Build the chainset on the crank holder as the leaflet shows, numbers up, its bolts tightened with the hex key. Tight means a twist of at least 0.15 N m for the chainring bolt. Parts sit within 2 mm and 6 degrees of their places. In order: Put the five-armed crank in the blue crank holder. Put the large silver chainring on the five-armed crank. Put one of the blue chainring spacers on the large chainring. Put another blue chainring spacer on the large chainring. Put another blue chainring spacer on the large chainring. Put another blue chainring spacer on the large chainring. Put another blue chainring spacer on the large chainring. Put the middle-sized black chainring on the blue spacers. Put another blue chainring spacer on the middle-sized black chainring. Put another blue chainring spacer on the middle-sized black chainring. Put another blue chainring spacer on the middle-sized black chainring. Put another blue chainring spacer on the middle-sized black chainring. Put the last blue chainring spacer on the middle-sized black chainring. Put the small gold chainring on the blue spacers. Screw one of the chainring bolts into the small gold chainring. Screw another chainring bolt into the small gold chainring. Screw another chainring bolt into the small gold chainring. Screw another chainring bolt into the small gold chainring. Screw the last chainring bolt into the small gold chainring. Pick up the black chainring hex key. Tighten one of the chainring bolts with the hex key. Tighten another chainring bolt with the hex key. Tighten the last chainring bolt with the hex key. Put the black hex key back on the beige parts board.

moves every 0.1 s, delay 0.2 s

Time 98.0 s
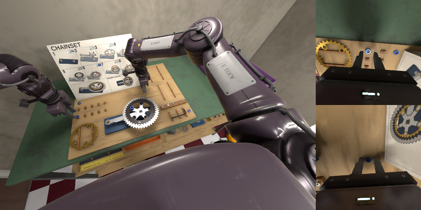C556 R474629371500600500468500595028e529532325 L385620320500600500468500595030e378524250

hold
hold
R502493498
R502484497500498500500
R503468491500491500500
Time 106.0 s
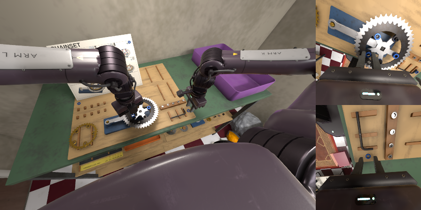C556 R542622330500600500468499595030e605530300 L467609311500600499578501563017e407514276

L500502499
L500503499
L499504499
L499505499
L499504499
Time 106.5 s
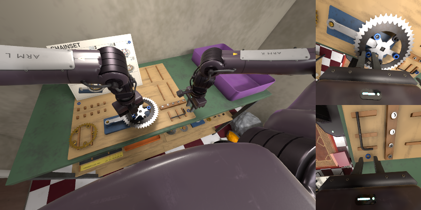C556 R542622330500600500468499595030e605530300 L467610311500600499578501563017e407514276

hold
L500500498
hold
hold
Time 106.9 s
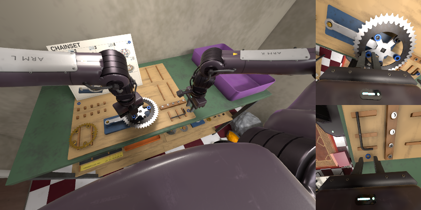C556 R542622330500600500468499595030e605530300 L467611312500600499578501563017e407515277

R499506498 L499499499500500500510
R499513498499500499500e497508507 L499499499500500500509
R499513499e497510506 Le502497500
R500510499500500500470 L500499499
